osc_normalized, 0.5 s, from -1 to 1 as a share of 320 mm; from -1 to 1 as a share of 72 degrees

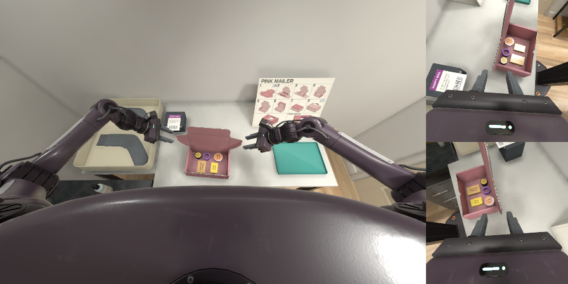R 447 -165 202, 18 61 -77, 95 -30 -1, 43. L 480 207 201, 6 -64 -77, -99 -12 1, 42. Base. Head 0 63. Camera 119 0 855, 45 0 -89, 0 -100 0

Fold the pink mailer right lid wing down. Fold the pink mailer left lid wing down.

[0.021, 0.068, -0.085, 0.000, 0.000, 0.000, 0.22, 0.006, -0.070, -0.085, 0.000, 0.000, 0.000, 0.24, 0.000, 0.000, 0.000, 0.000, 0.000]
